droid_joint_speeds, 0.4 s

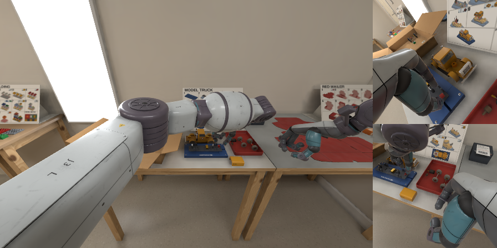R joints 105 84 -63 112 98 -62 32, 656 -394 130, -18 41 -89, 98 7 -16, 10, tips 24 36 134, 26 80 136, 9 54 93. L joints 128 -9 -96 61 63 -114 131, 833 -181 69, 8 7 -99, -39 -92 -10, 13, tips 22 -35 153, 23 -82 155, 9 -54 93. Torso joints 293. Base. Head 0 28. Camera 266 0 470, 88 0 -47, 0 -100 0

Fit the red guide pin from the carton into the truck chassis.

[0.01, 0.00, 0.01, 0.00, 0.00, -0.01, 0.00, 0.92, 0.000, 0.000, 0.000, 0.000, 0.000, 0.000, 0.000, 0.000, 0.000, 0.17, -0.29, -0.44, -0.52, 0.62, -0.03, 0.49, 0.89, 0.000, 0.000, 0.000, 0.000, 0.000, 0.000, 0.000, 0.000, 0.000, -0.004, 0.000, 0.000, 0.000, 0.00, 0.00]
